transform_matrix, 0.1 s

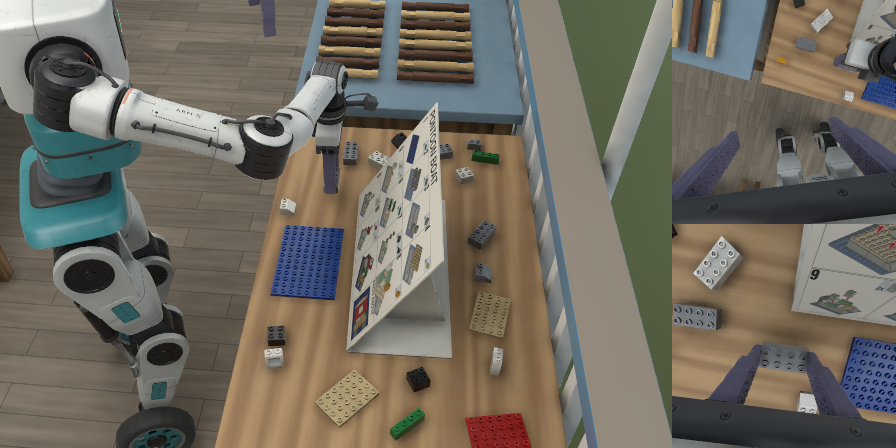R 512 -113 55, 1 0 -100, -39 -92 -1, 62. L 431 100 352, 0 0 -100, 0 -100 0, 128. Base. Camera 179 -1215 1067, 21 67 -71, 95 -31 -1
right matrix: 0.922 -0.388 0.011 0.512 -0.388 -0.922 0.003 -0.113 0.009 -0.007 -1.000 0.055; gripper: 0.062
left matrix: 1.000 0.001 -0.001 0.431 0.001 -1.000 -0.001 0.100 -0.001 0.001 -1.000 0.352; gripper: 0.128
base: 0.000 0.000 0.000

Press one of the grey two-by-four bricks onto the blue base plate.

right matrix: 0.921 -0.389 0.001 0.492 -0.389 -0.921 0.002 -0.161 0.000 -0.002 -1.000 0.063; gripper: 0.052
left matrix: 1.000 0.001 0.000 0.430 0.001 -1.000 0.000 0.100 0.000 0.000 -1.000 0.352
